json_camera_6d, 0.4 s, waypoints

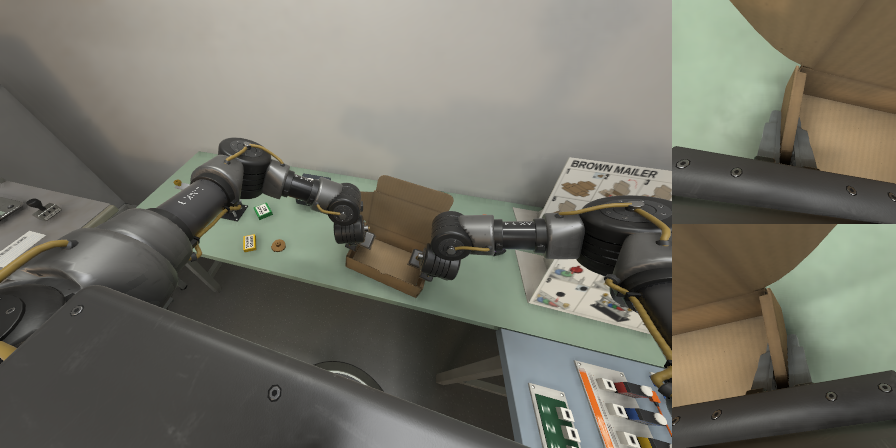R 282 135 712, 21 24 95, 89 34 -29, 10. L 82 53 774, 22 19 96, 89 36 -28, 9. Base. Camera 663, 0 -63 -78
{"right": {"position": [0.282, 0.135, 0.712], "rotation": [0.395, -0.908, 0.140, 0.894, 0.344, -0.288], "gripper": 0.010}, "left": {"position": [0.082, 0.053, 0.774], "rotation": [0.396, -0.914, 0.086, 0.891, 0.360, -0.277], "gripper": 0.009}, "base": [0.000, 0.000, 0.000]}

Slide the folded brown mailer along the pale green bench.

{"right": {"position": [0.286, 0.137, 0.720], "rotation": [0.372, -0.928, 0.032, 0.893, 0.348, -0.285], "gripper": 0.009}, "left": {"position": [0.083, 0.056, 0.777], "rotation": [0.397, -0.915, 0.079, 0.889, 0.361, -0.280], "gripper": 0.000}, "base": [0.000, 0.000, 0.000]}
